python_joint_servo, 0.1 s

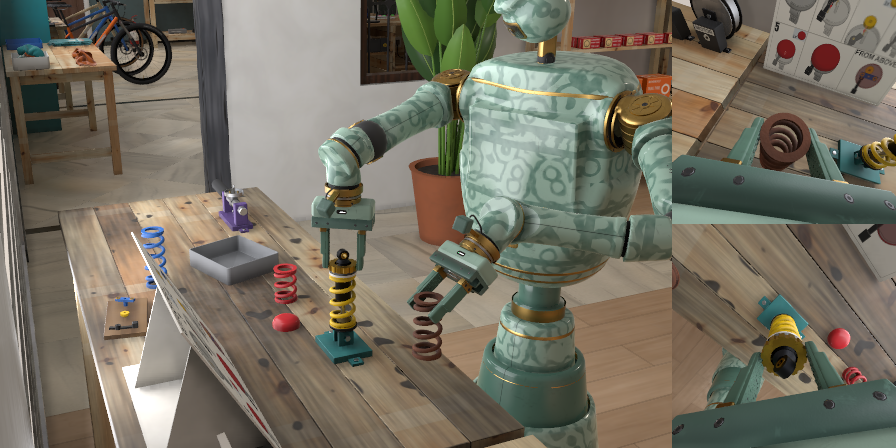R joints 81 2 -61 52 106 -129 -129, 587 -59 183, 0 -2 -100, 61 -79 2, 53. L joints 64 42 -71 107 44 -71 -103, 599 156 166, 78 -18 -60, -23 -97 -1, 51. Torso joints 385. Base. Camera 1531 946 745, -64 -69 -33, -73 68 -1
right.servo_j([1.416, 0.040, -1.068, 0.900, 1.858, -2.248, -2.256])
right.gripper.move(0.053)
left.servo_j([1.113, 0.733, -1.237, 1.866, 0.773, -1.233, -1.797])
left.gripper.move(0.051)
torso.move(0.385)
base.move(0.000, 0.000, 0.000)

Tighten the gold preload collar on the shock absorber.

right.servo_j([1.443, 0.057, -1.146, 0.913, 1.898, -2.196, -1.800])
right.gripper.move(0.043)
left.servo_j([1.110, 0.735, -1.237, 1.869, 0.770, -1.232, -1.796])
left.gripper.move(0.041)
torso.move(0.386)
